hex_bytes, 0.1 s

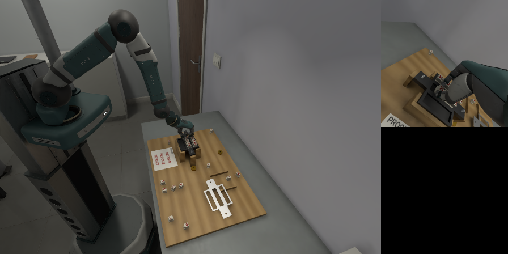R -18 655 761, 3 100 1, 95 -3 31, 5, tips 15 32 124, 16 62 125, 7 43 72. Base. Camera 773, 0 61 79, 100 -1 0

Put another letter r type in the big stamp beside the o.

7FD7FF806800800800FB1800800800800800800800800800800800800
